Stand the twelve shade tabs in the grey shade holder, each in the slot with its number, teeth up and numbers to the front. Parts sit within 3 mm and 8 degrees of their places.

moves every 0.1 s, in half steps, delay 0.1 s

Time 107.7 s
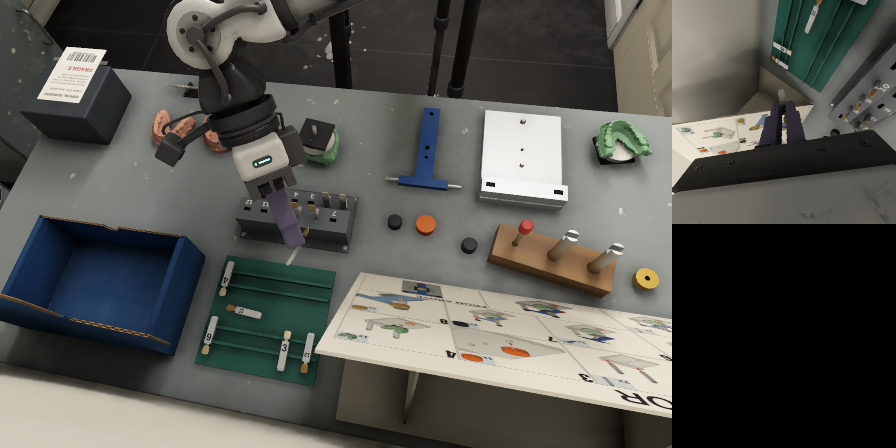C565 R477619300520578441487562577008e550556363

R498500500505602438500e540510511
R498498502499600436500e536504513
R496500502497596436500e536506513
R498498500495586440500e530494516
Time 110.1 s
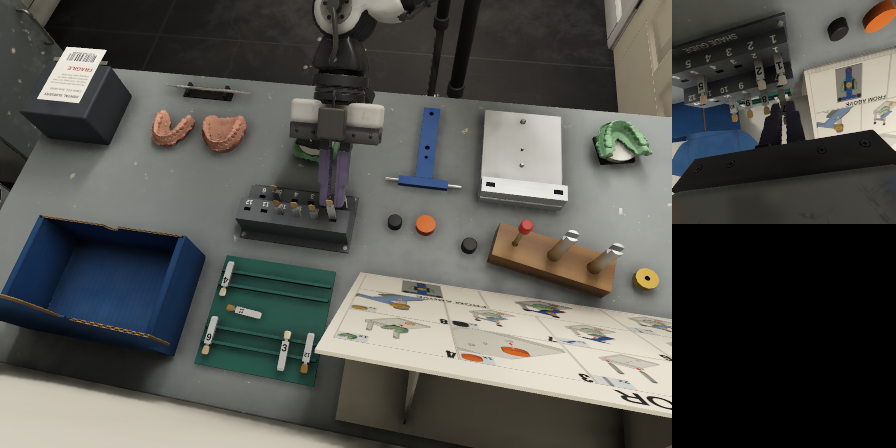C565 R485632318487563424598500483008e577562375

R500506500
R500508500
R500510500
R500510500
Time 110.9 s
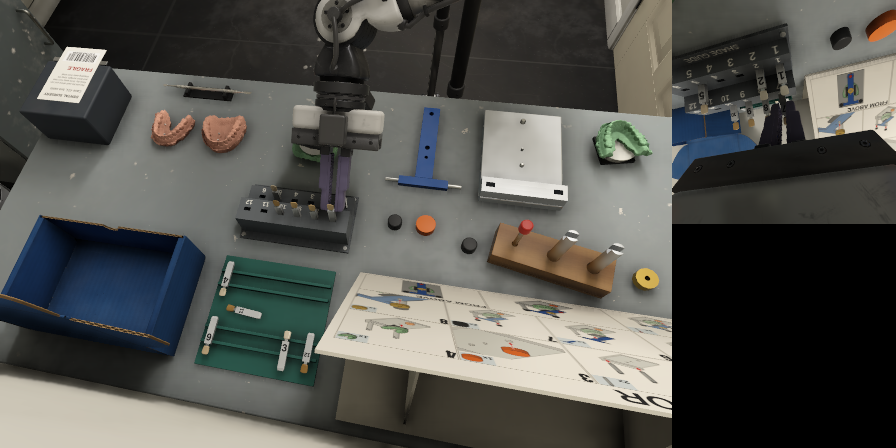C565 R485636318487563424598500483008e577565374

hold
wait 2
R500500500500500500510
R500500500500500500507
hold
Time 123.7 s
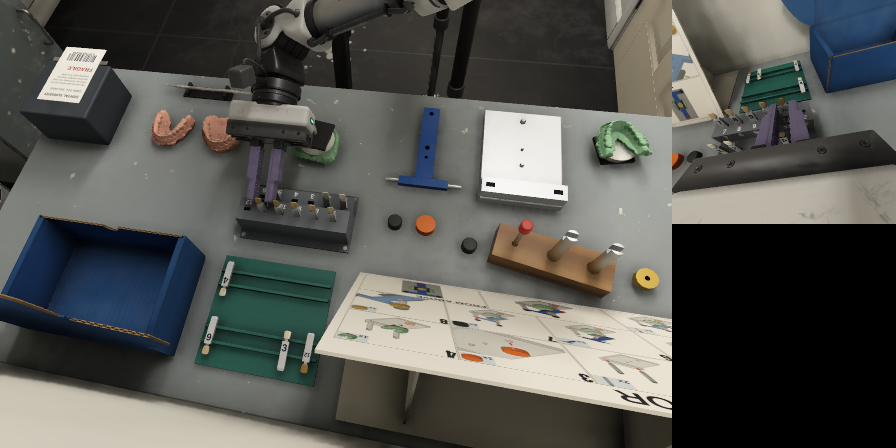C565 R461635324483539409402499518015e546562360

R512436472516498498500e546456527
R517442440520498496500e556476527
R521466412522498496500e550484523
R520496400520498496500e526496512
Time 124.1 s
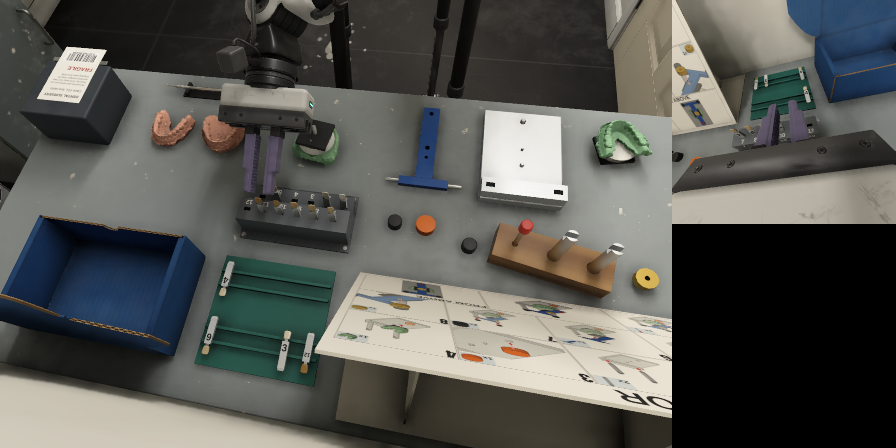C565 R464623316486549414401499516015e555555365

R518522398518500498500e508506502
R516540400518500498500
R517554404518498498500
R515562408516498496500
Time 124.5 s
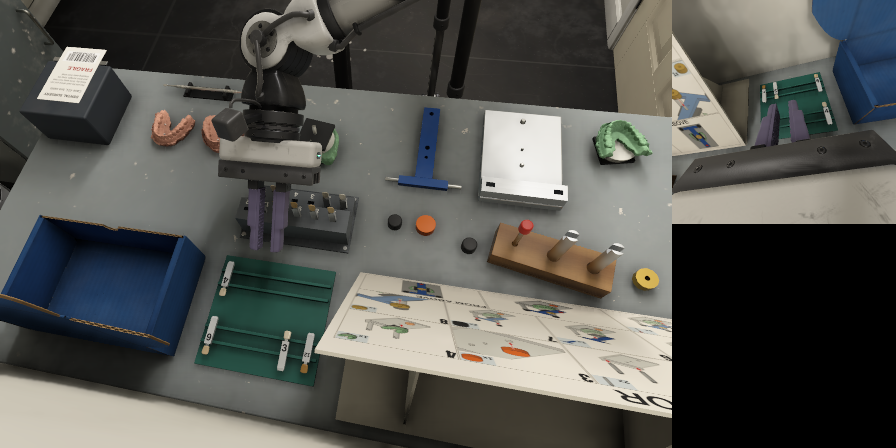C565 R467628296487560421401499515015e555559364

R513564416516498496500e476536480
R511560426518500496500e470534480
R507552444514500498500e472526484
R505540464508500498500
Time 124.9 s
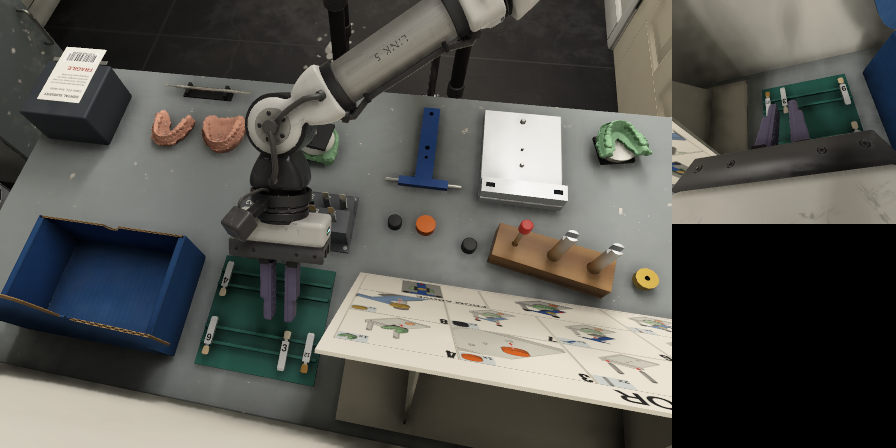C565 R470640279490570429401500515015e550566360

R502526484
R502512494
hold
hold
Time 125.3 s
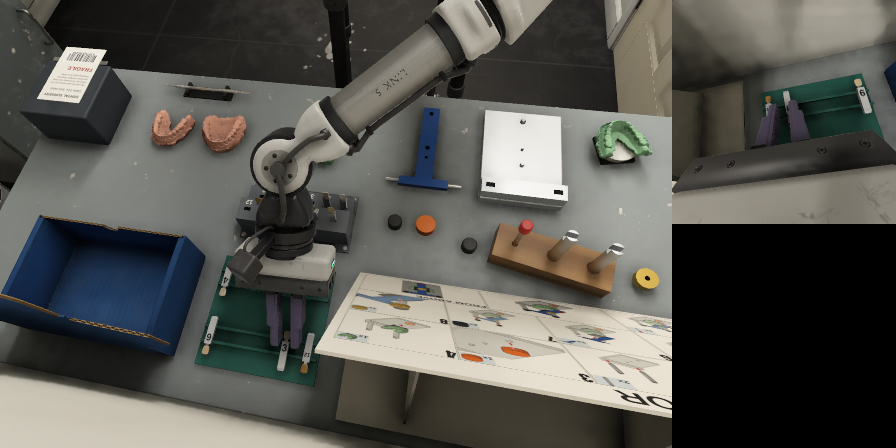C565 R470645276490571431401501514015e548568359

hold
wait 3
R496504498502500502500
R492508496
R492512496500502502500
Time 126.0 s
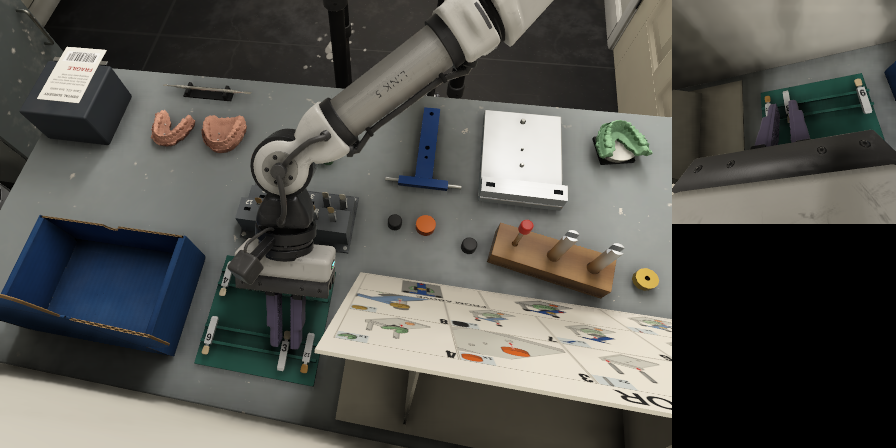C565 R470646276490572431401500514015e548568359

R494514498
R498512498
R498508500
R500504500
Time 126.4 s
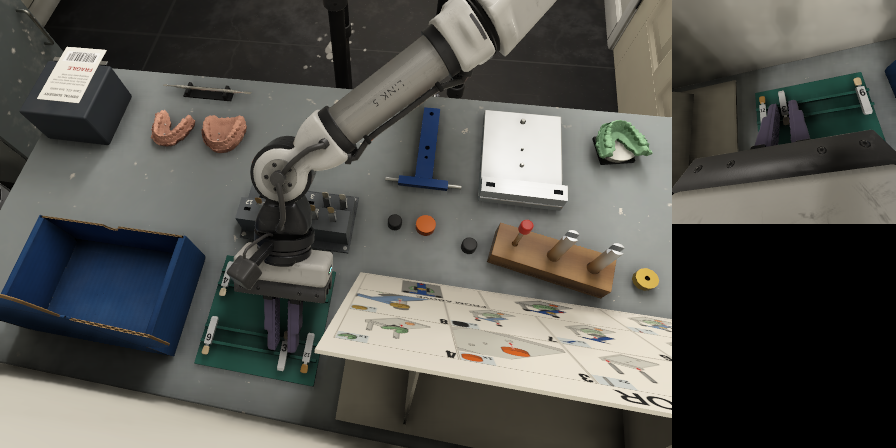C565 R469648275489571431401499515015e547570358

R502502500
hold
hold
hold
R500500500500500500485
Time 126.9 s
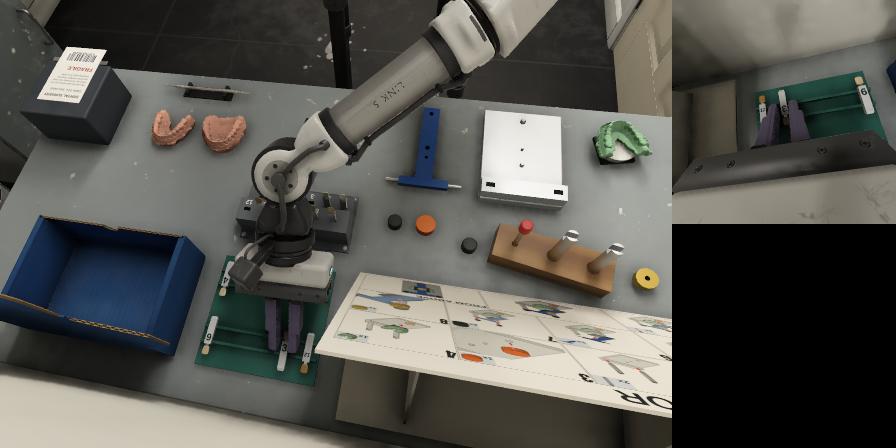C565 R469648275489571431401499515015e547570358

hold
hold
hold
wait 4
R500488500
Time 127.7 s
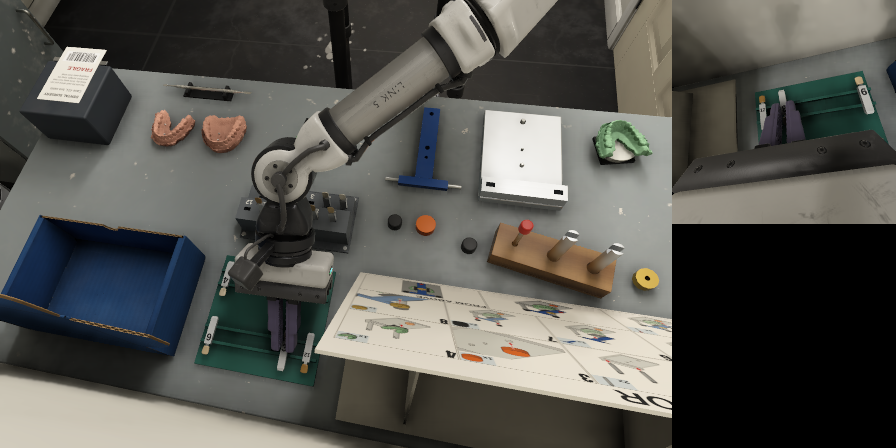C565 R469648275489571431401499515008e547570358

R500474502500502498500
R498460512500508490500
R498456522498518482500
R496460528496526476500
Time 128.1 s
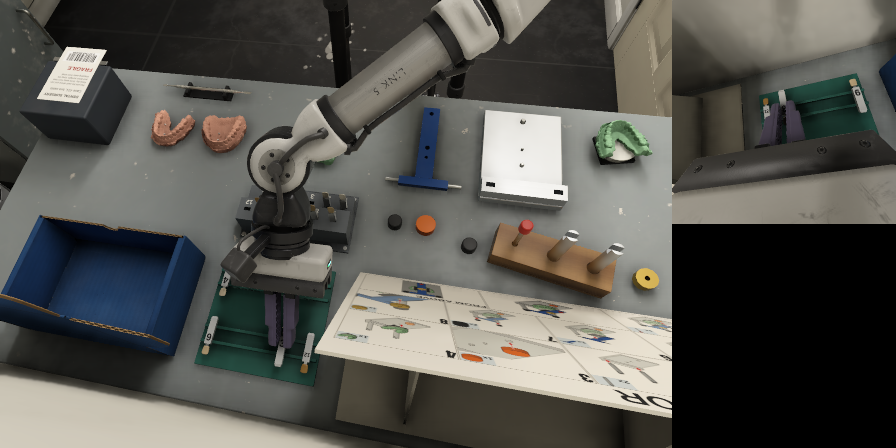C565 R469642278489572431402505521008e548565359

R498468528496528472500
R498474528496528472500e506472510
R498476528496530470500e512486508
R500478530496530470500e520496508
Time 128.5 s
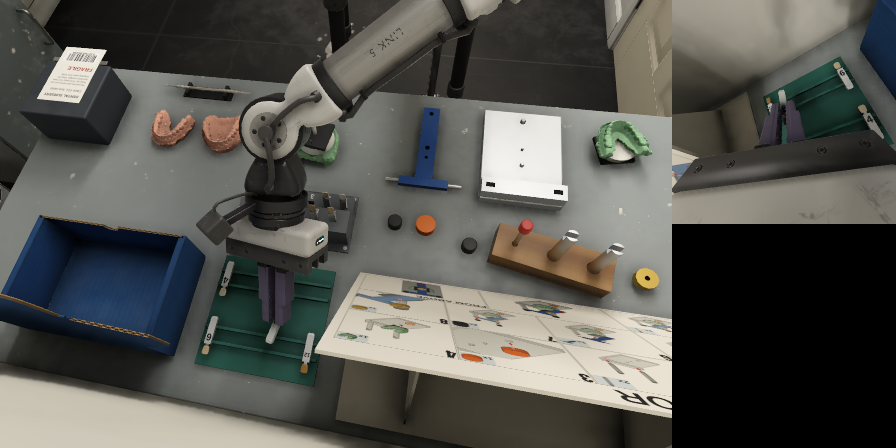C565 R469636283489571431411524539008e550559362

R498476532496530472500e516492508
R499476536498528472500e520498508
R501476536496528472500e520494510
R501478538496530472500e522502508
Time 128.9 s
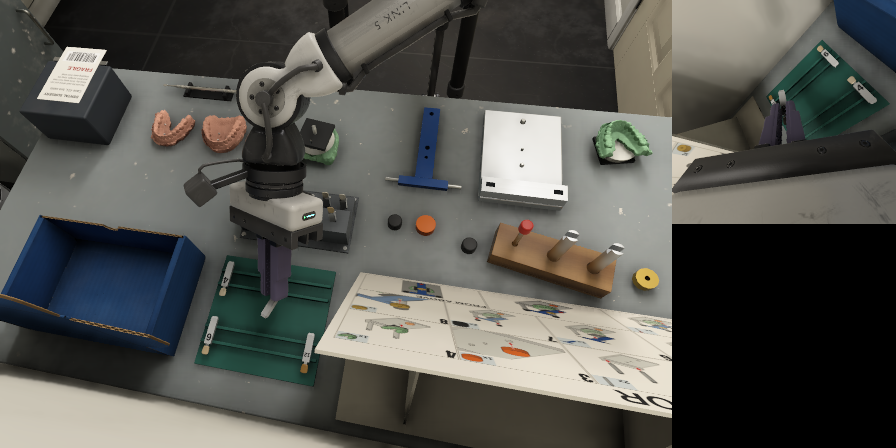C565 R468631290489572431428542555008e553558363

R501478536496530470500e520496510
R501480538498528470500e522502508
R501482540496528472500e516500508
R501484540496528472500e520508506
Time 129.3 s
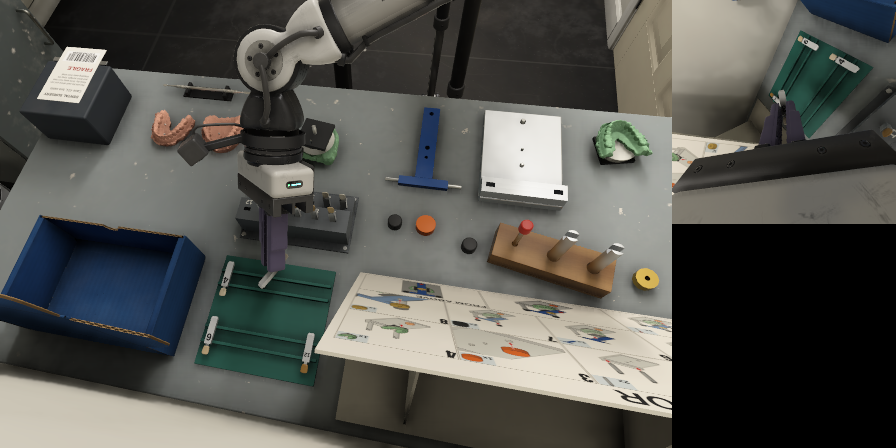C565 R469627298488572431450556566008e558557365

R503484540496530472500e514498508
R503486538496530472500e514492510
R503486538496530470500e514496508
R503490538496528470500e512492508
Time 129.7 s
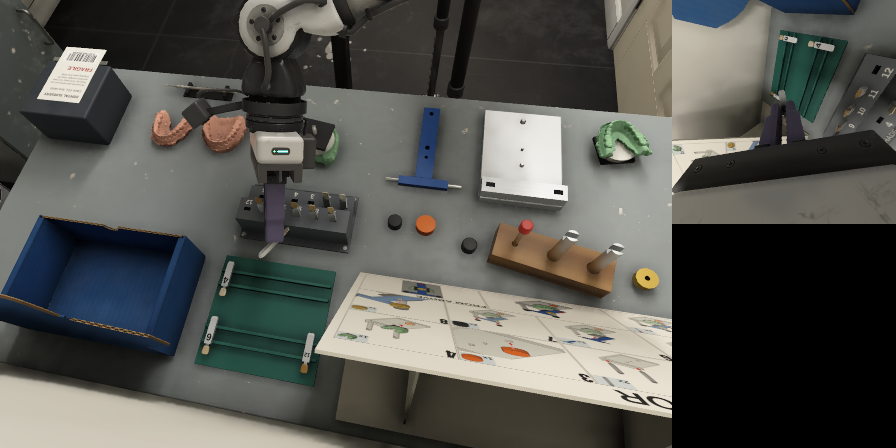C565 R469623306488571431477566572008e561557367

R503492538496528472500e512498506
R503492538496530472500e512502506
R503494536496530472500e512500506
R505498534496528470500e512506504
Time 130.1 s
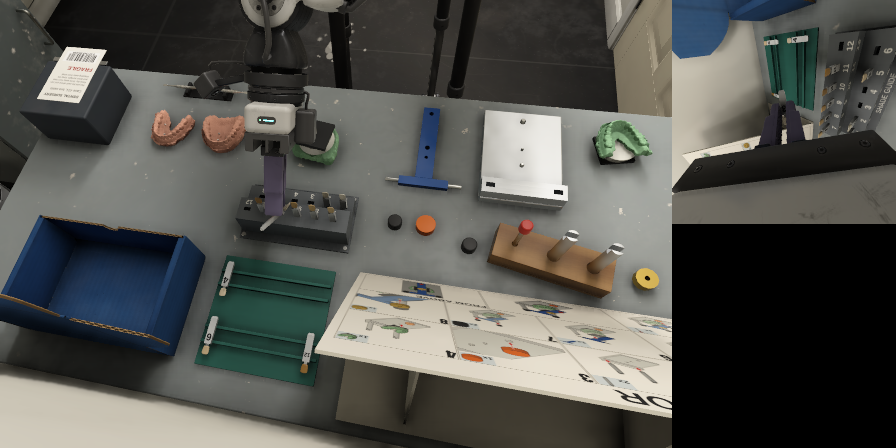C565 R470622313488571431505570571008e563557368

R504498532496528472500e510504504
R504500530496528472500e506494506
R506502528496530472500e506496506
R506506528496530470500e508506504
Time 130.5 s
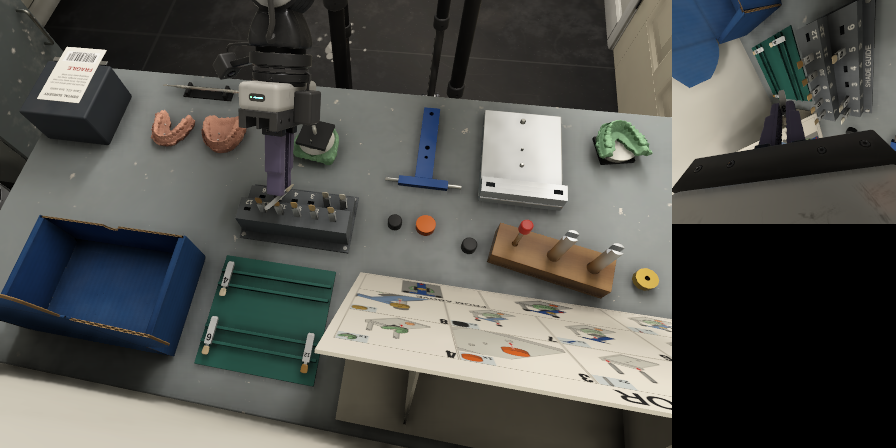C565 R471621319488571431533569565008e565556369

R506506526496530472500e508498506
R504506524496528472500e504494504
R504508522496528472500e506508500
R506512520496530470500e506510500
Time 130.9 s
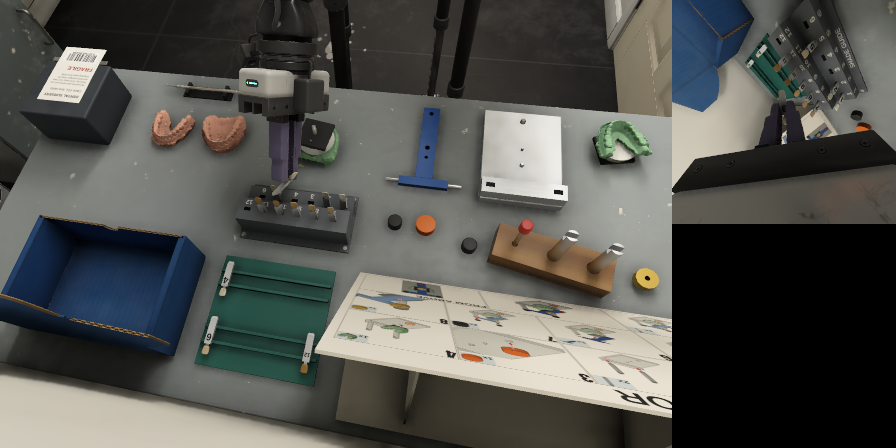C565 R472623324487571431558562553008e566557370

R506512516496530472500
R506512516496530472500e502488506
R506514514496528472500e506510500
R508516510494528472500e506510500
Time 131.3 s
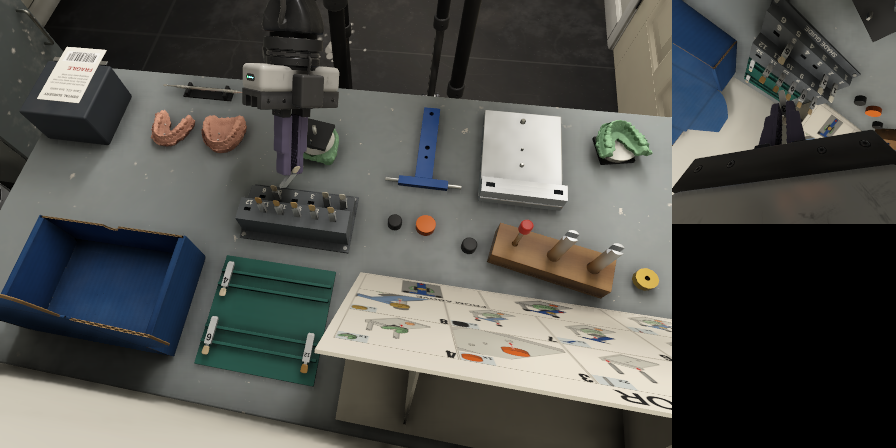C565 R473625327487572431578550537008e567557370

R508518508494528472500e500494502
R506518508496530470500e498490502
R506516506496530470500e502514498
R506518504496530472500e506512500
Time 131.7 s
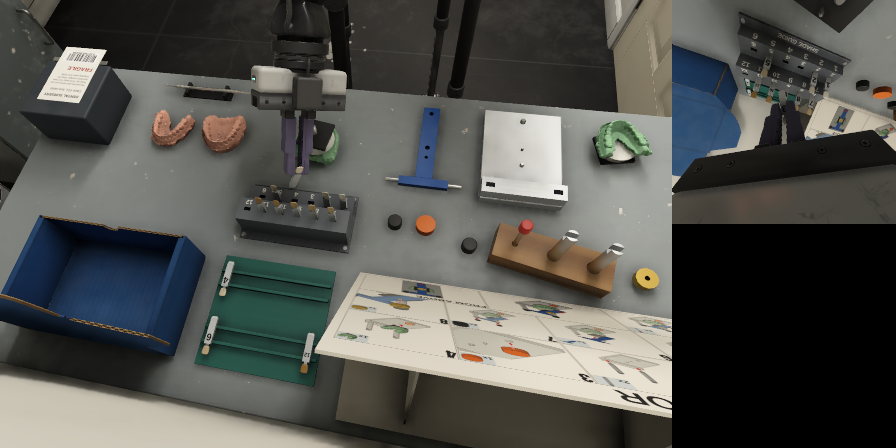C565 R474628329487571431593534518008e568557370

R508520502496528472500e502494502
R506518500494530472500e498490502
R506518500494530472500e502514498
R508520498496528472500e504514498
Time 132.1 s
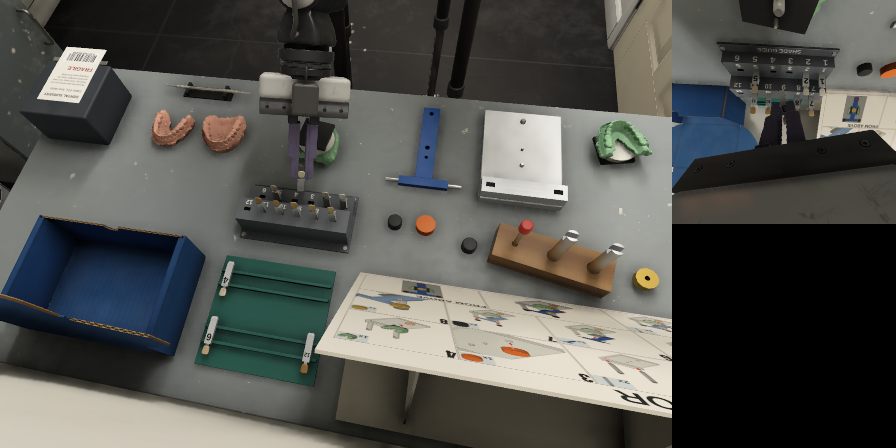C565 R476632329486571431599516496008e568558370

R506522496496526474500
R504520496496520480500
R502520498498512488500
R502514498
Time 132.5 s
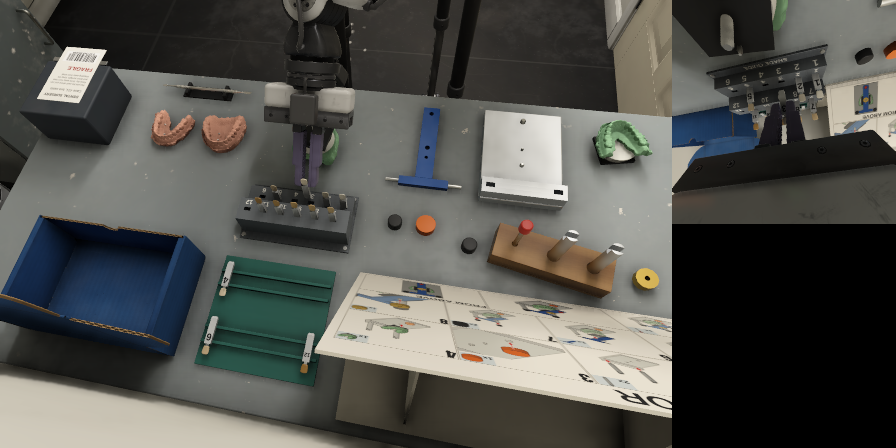C565 R477636329487571431598501482008e567558370

R500508498
hold
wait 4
R500502500
R502506500
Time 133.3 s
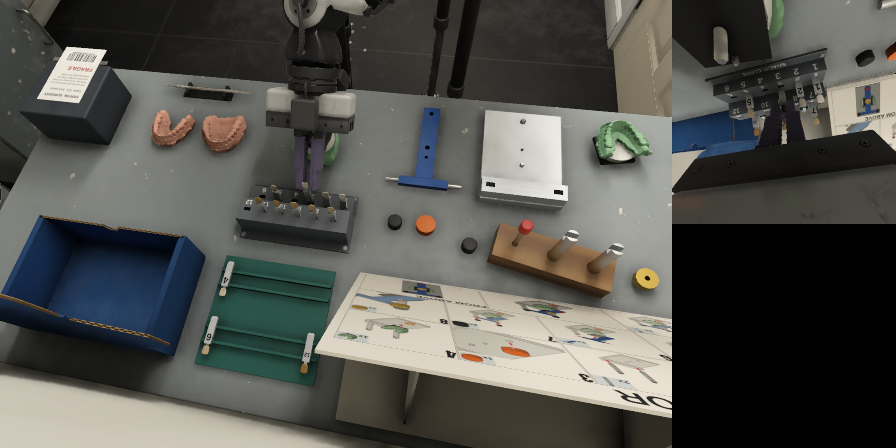C565 R477637328487571431598501482008e567558370

R502508500
R500508500
R500508500
R500510500
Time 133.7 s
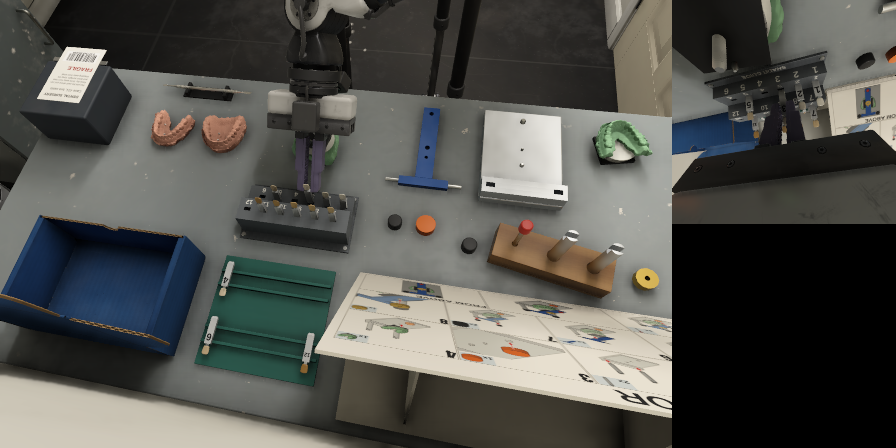C565 R477639328487571431598501482008e567560369

R500512500
R500514500
R500514500
R500512500
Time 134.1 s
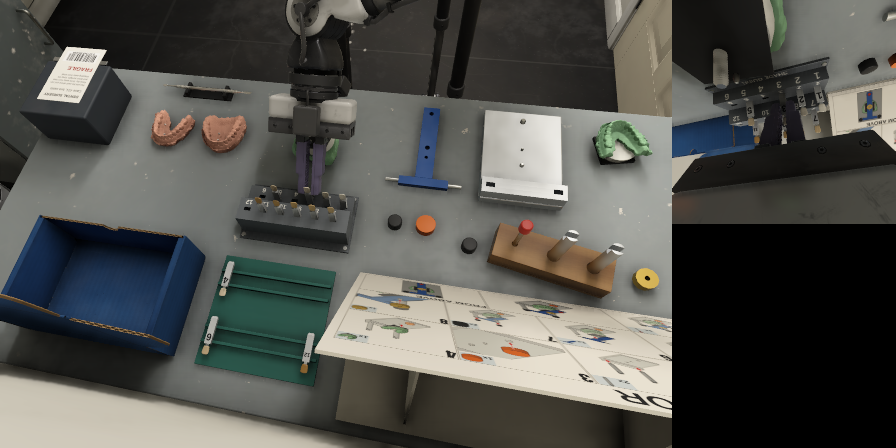C565 R477641328487571431598501482008e567561368

hold
hold
hold
R500500500500500500510
R500500500500500500507
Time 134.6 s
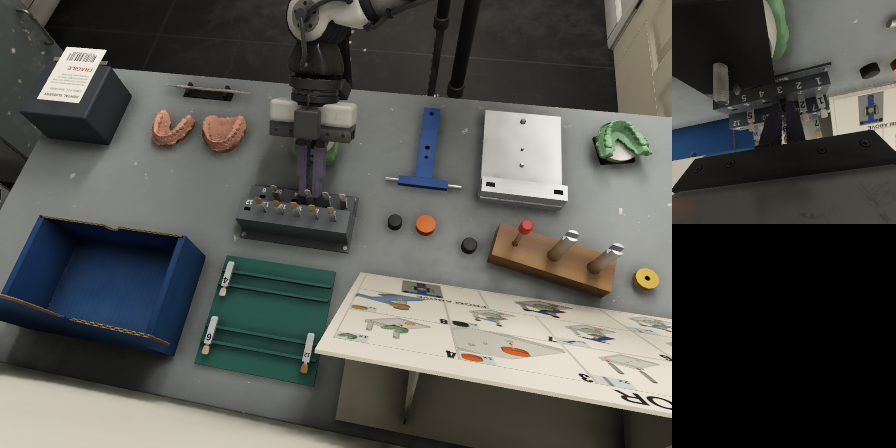C565 R477643328487571431598501482008e566562368

hold
hold
hold
hold
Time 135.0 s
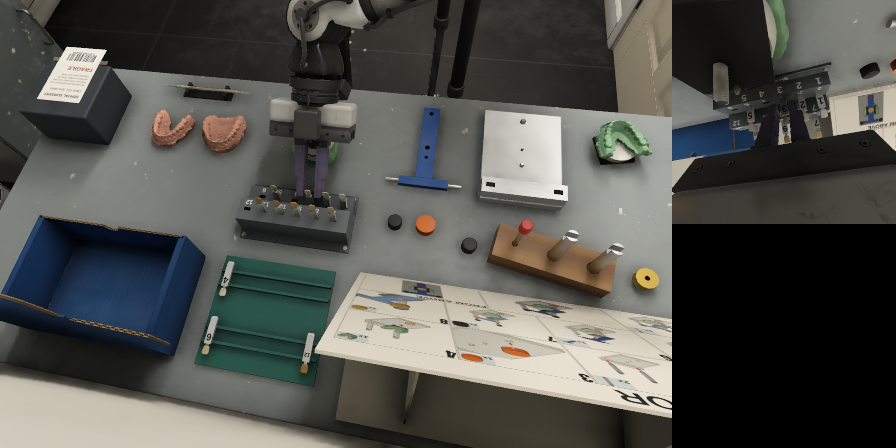C565 R477643328487571431598501482015e566562368

R502494504
R502486514
R498468514506500498500
R490448508518500496500e508474512
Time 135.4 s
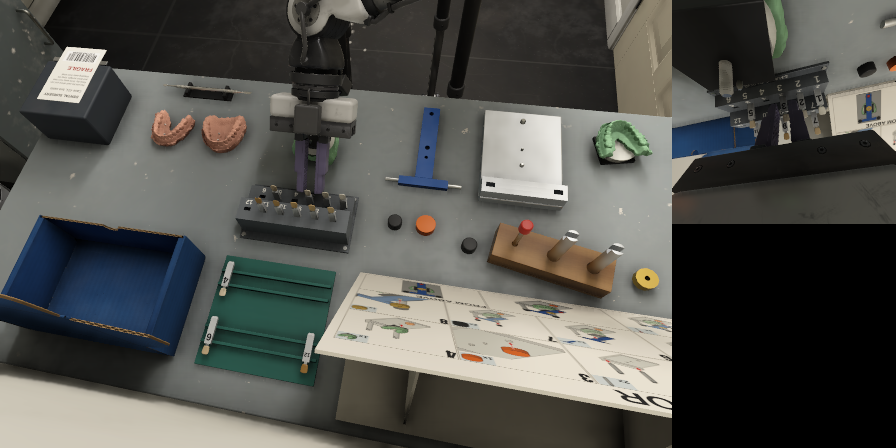C565 R477640330487572432598501482015e567560369

R476434492530500496500e498480506
R464438475538500493500e480482494
R449454457540500493500e450486477
R439476445542500493500
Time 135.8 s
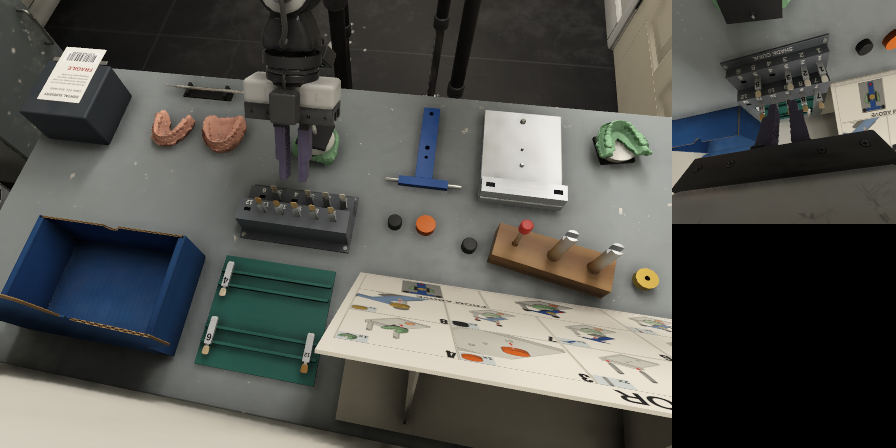C565 R471628326490586450598500482015e563556368

R435504435542500493500
R433526427540500493500
R435544425540500493500
R439554427540500493500
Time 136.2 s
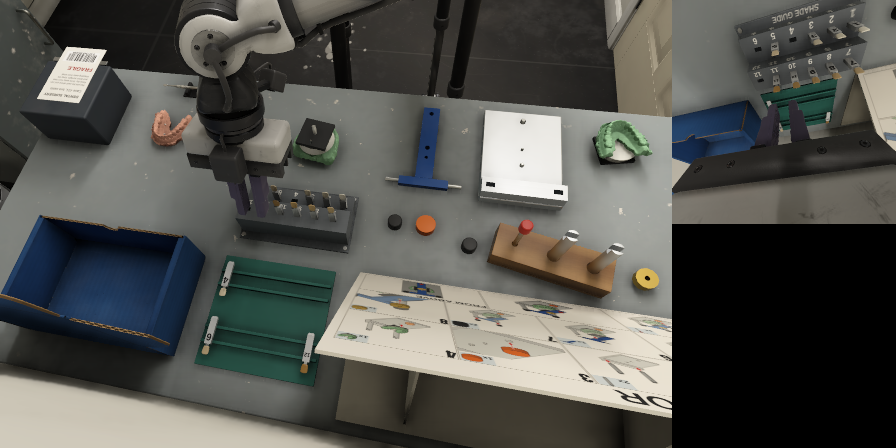C565 R457632312495597477598501482015e543563359

R445558435538500493500
R455554445536500493500
R467544458528500496500
R482534472516500496500
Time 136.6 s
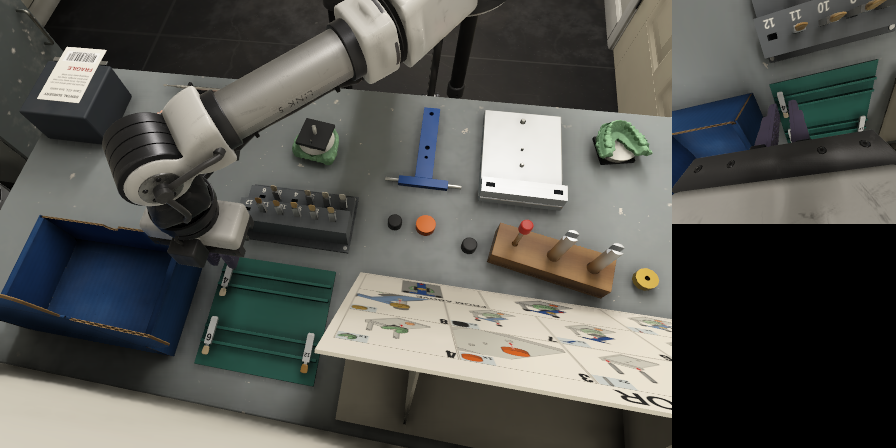C565 R448643301499600503598501482015e520575354

R492524484506498498500
R498514494
hold
hold
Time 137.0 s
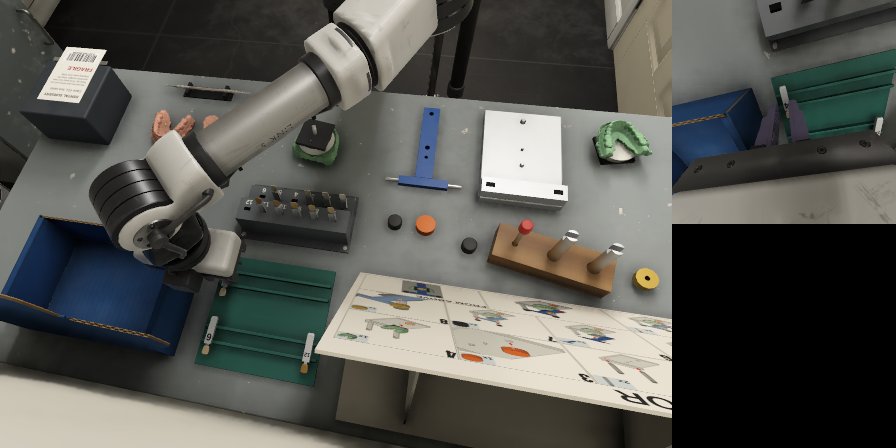C565 R447646299500600506598501482015e515578354

hold
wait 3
R502504500
R504510500500502498500
R506514500
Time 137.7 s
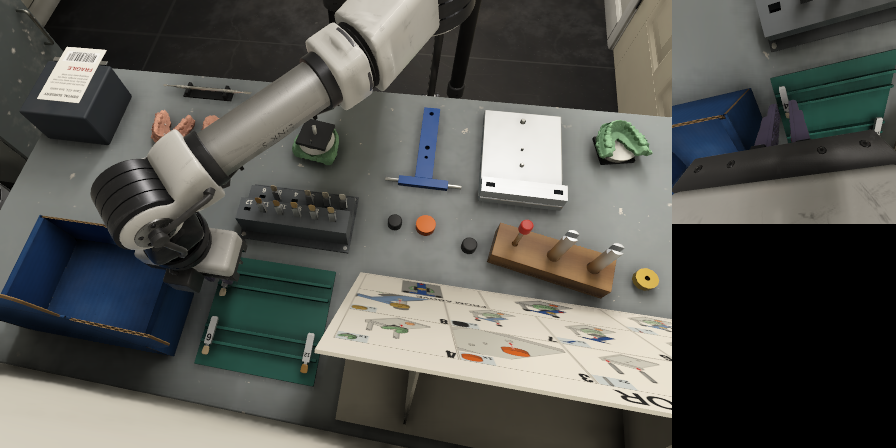C565 R447647299501600506598501482015e515579354

R504516500
R502514500
R500510500
hold
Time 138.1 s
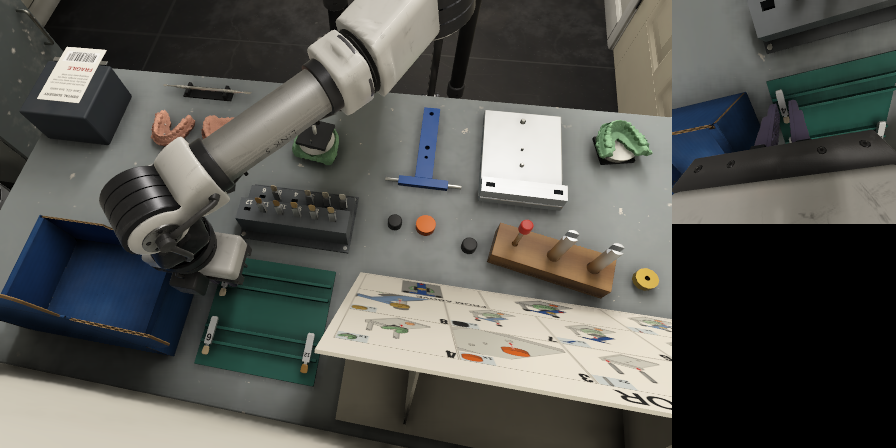C565 R448649299501600506598500481015e516580354

hold
hold
R500500500500500500485
hold
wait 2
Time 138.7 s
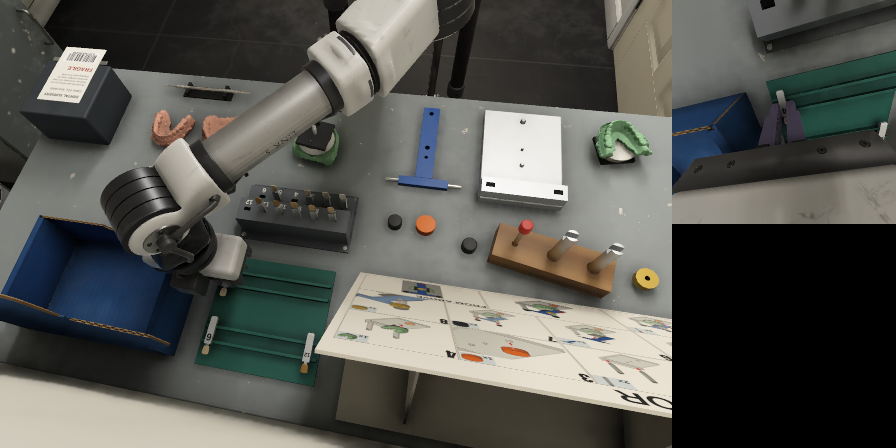C565 R448650299501600506598500481008e516580354

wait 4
R500490500
R500474504
R498452522500506500500
R499438544500510500500
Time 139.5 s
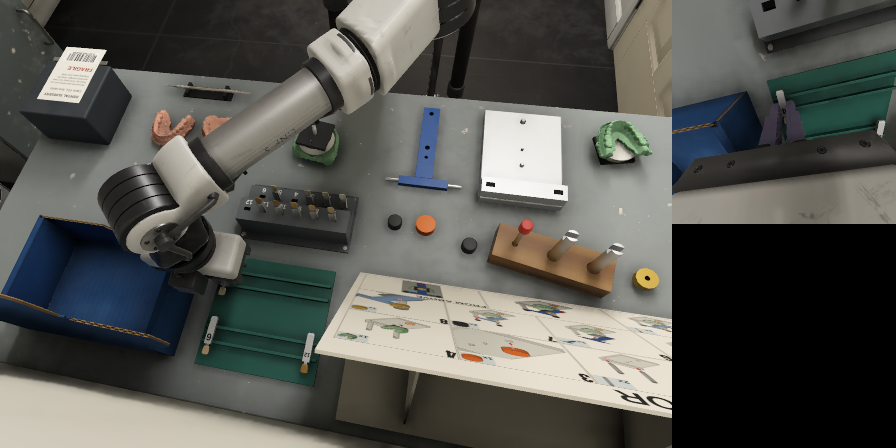C565 R448646300501600506598500481008e517577354

R495440570500514500500
R495456590500516500500
R494486606502516500500
R494514610502516500500
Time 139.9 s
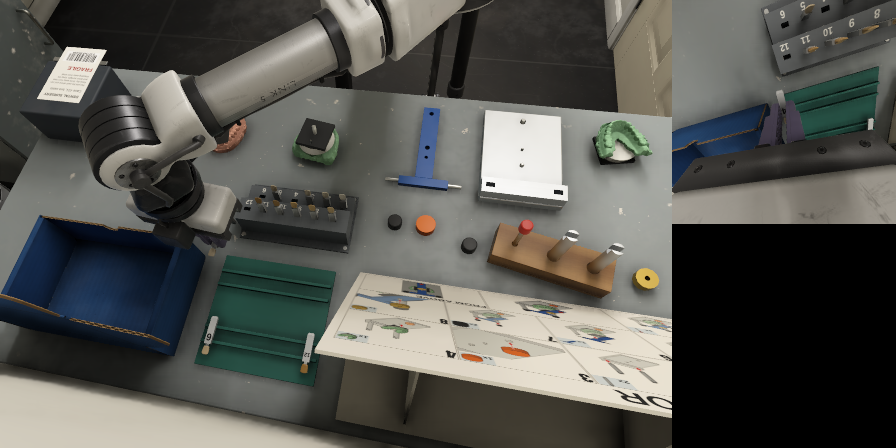C565 R447636314501600504596500472008e526570355

R494540606502514500500
R494554600502514498500
R495558588502514498500
R495554576500514500500
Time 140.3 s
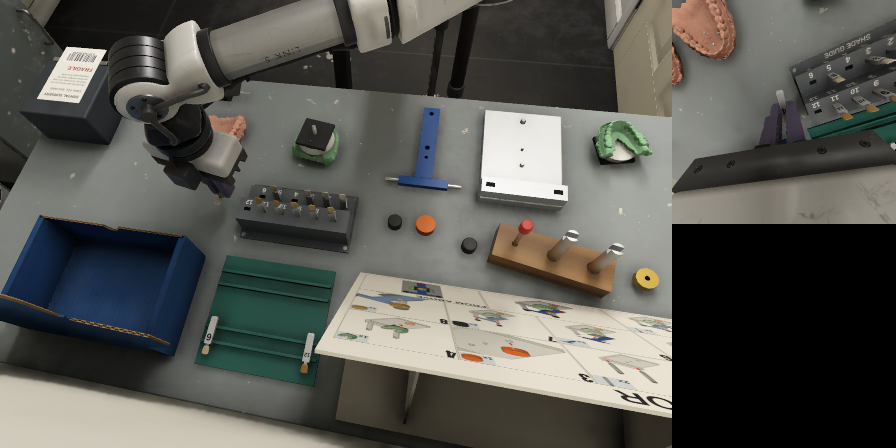C565 R446643335502600505593500462008e531572355

R497542552500510500500
R498530530500506500500
R498518512
R500510504
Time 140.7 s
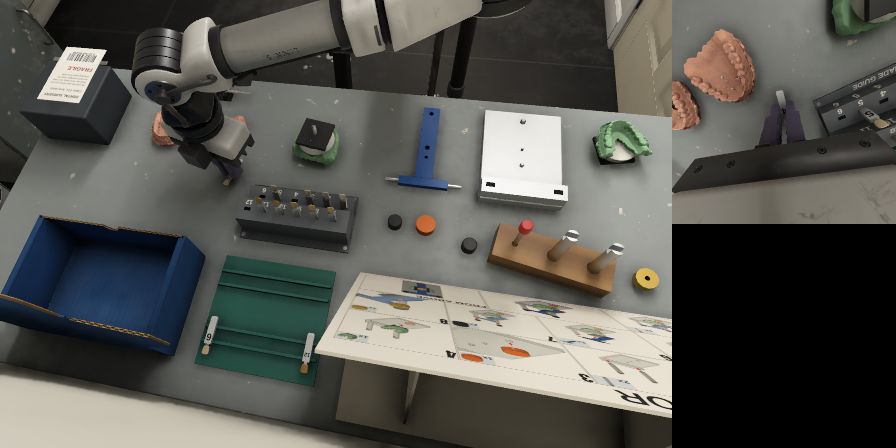C565 R445651345503600505590500456008e531575355

hold
hold
R500502500500500500510
R500502500500500500507
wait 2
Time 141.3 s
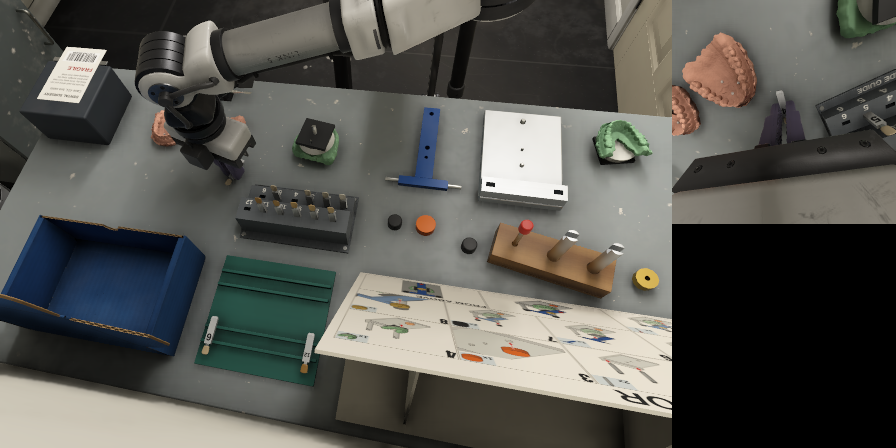C565 R445651345502600505590500456008e531575354

hold
hold
R500498500504500500500
R500496500508500496500
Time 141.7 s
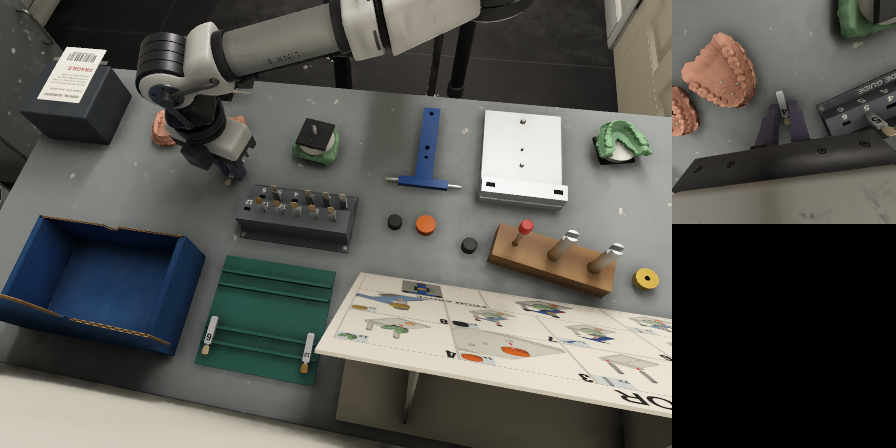C565 R445652345503600505590500456015e531575354

R500496498516500492500
R498494500526500488500
R498494500534500485500
R498494500538500483500
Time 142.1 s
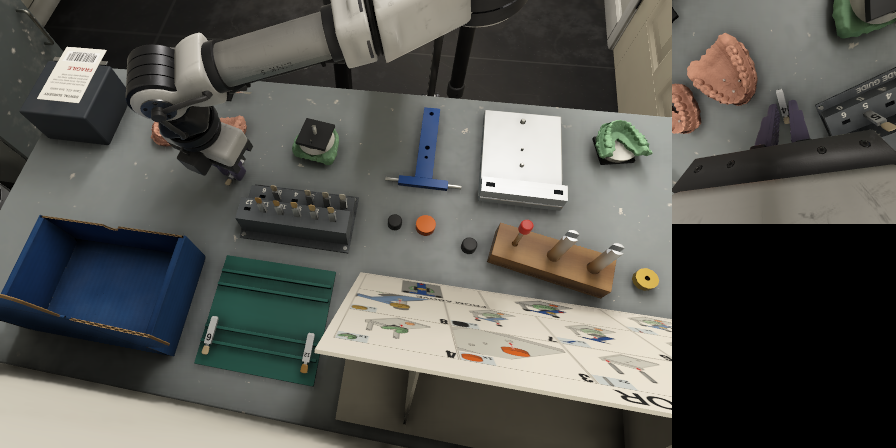C565 R445651345509598518590500456015e525578354

R500496500538500483500
R500498498538500483500
R500500498536500481500
R500500498536500481500
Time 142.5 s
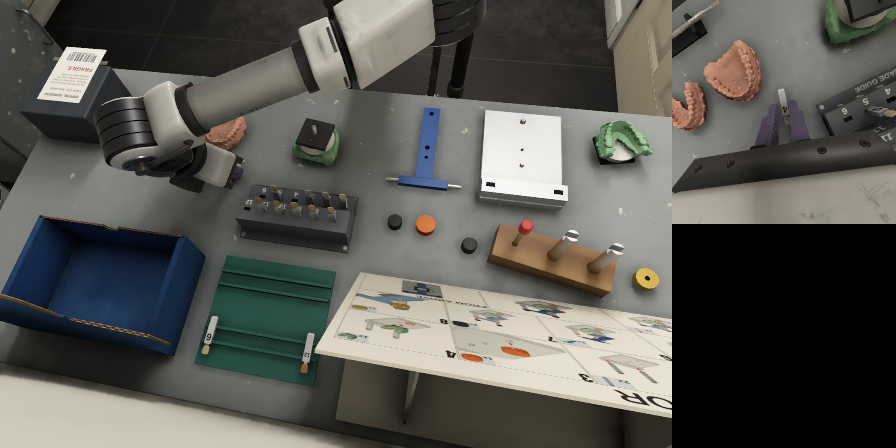C565 R445650344520588543590501456015e514584354

R498502500532500486500e434514509
R498502500524500490500
R500500500512500494500
hold
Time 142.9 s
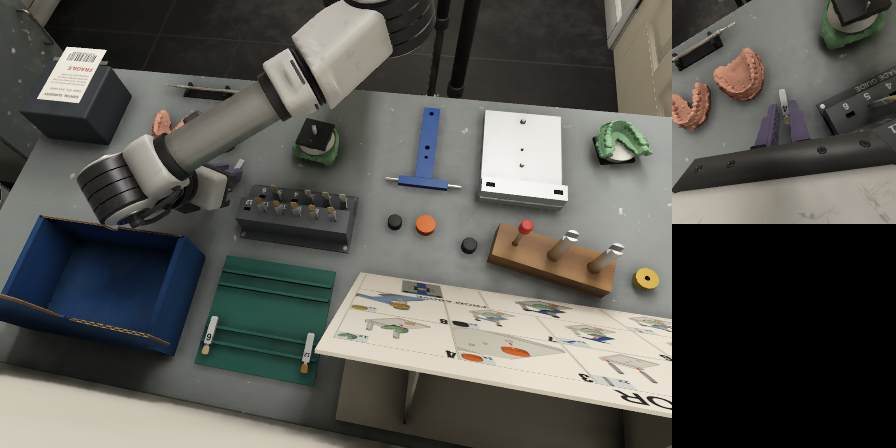C565 R445650344528576559590501457015e504587356

hold
R500500500500500500500
hold
R498500500500500500485
hold
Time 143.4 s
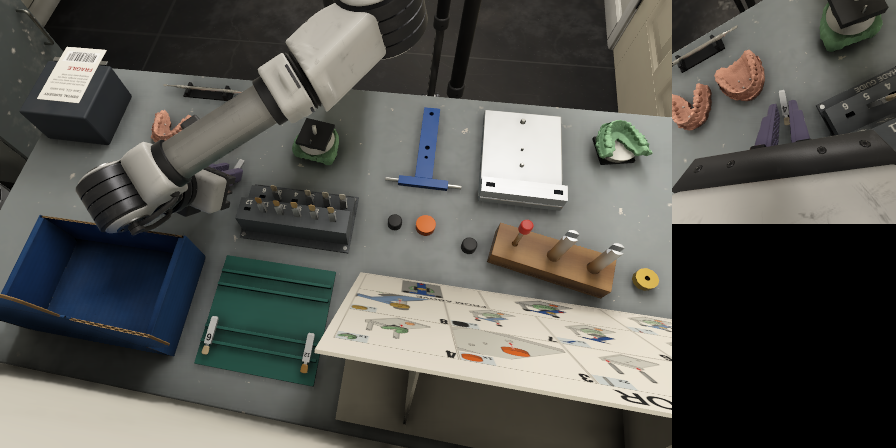C565 R445650344528575560590501457015e503587356

hold
hold
hold
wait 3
R500486500
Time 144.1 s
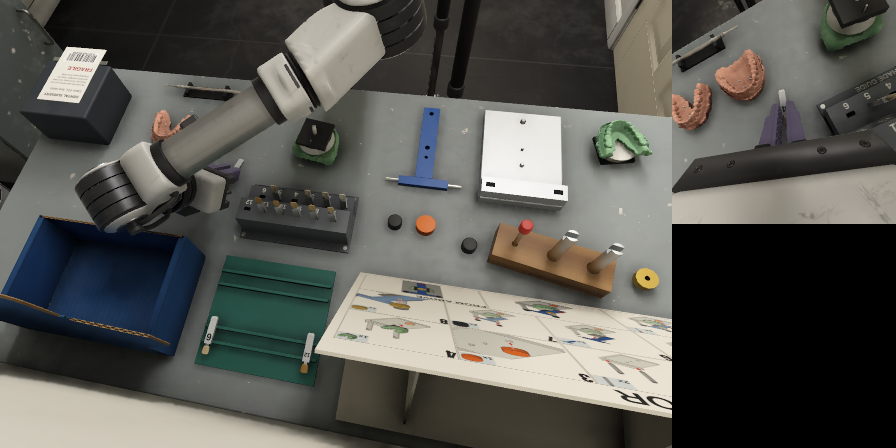C565 R445650344528575560590501457008e503587356

R502472500496500500500
R506464498486498502500
R510466496472498504500e548444493
R514466494464496507500e560432495
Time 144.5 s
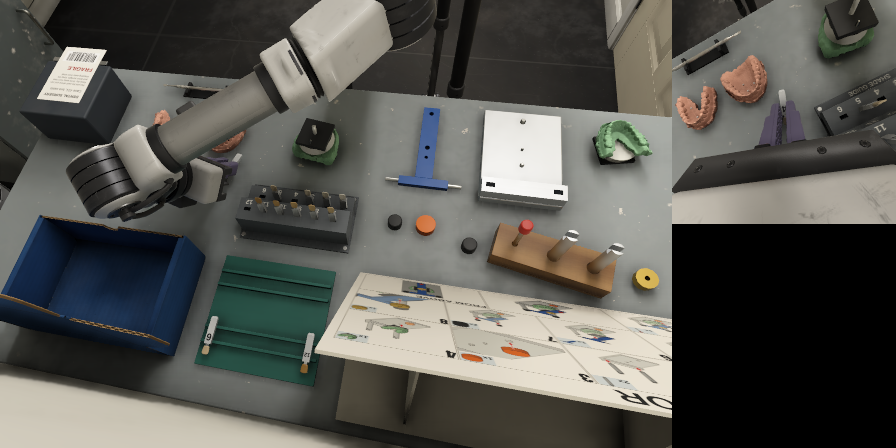C565 R446644344526581553590498457008e509580355

R518466494460496507500
R520466492460496509500
R522464490460496509500
R524464488460496511500
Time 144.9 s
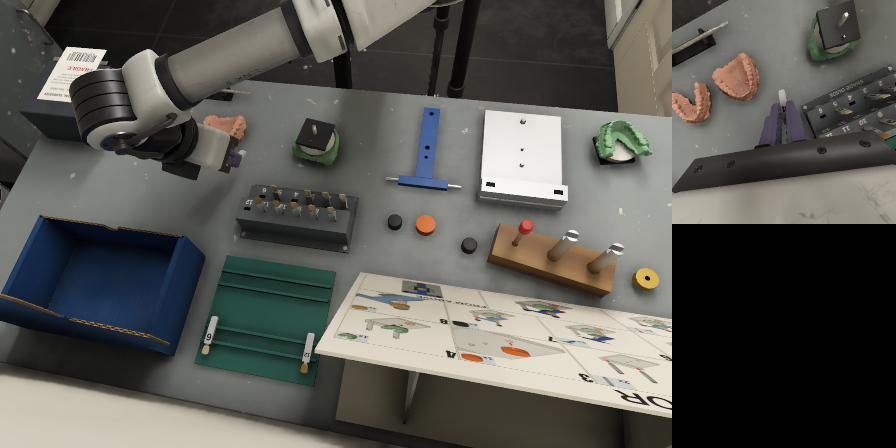C565 R449638342521594529592492461008e521567355

R526462486460496511500
R528464486460496511500
R528466486460494511500e562462517
R530468484462494511500e566480515
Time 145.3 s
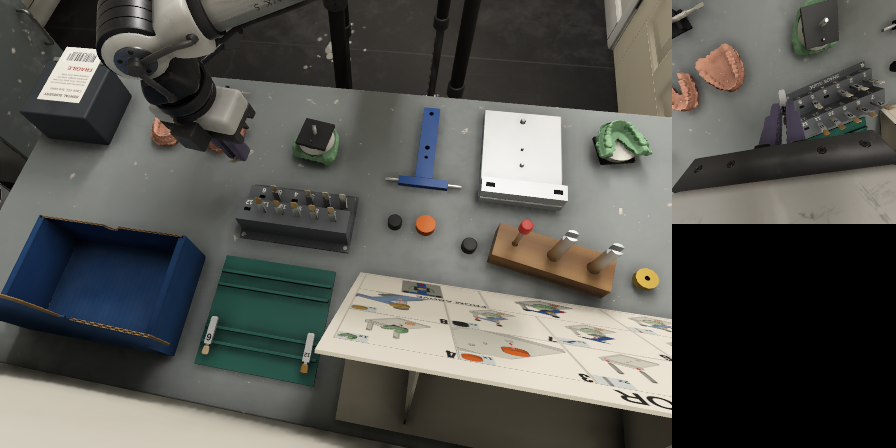C565 R455630340513599502594489467008e534556359

R532472484462496513500e568498513
R532480482462496513500e566506513
R530486484460496513500e562498517
R528492482460494515500e556488521
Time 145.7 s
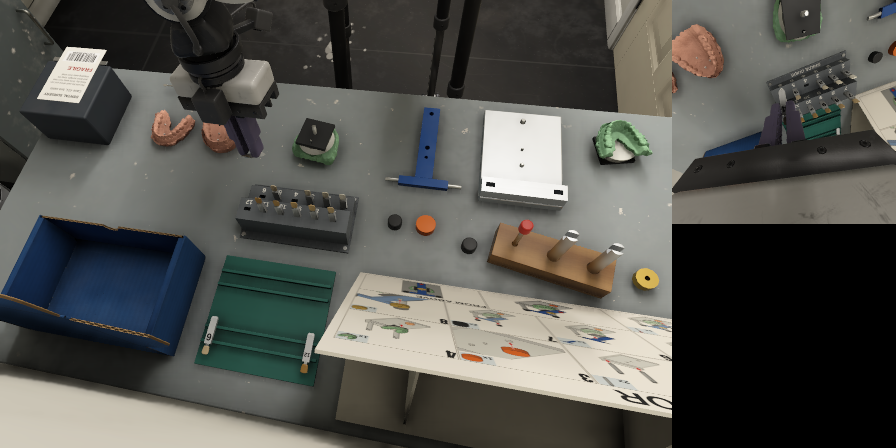C565 R461626336504597476596489473008e547556362

R528498484460496515500e552488521
R528508482462496515500e548496519
R526518484462496517500
R524526484462496517500
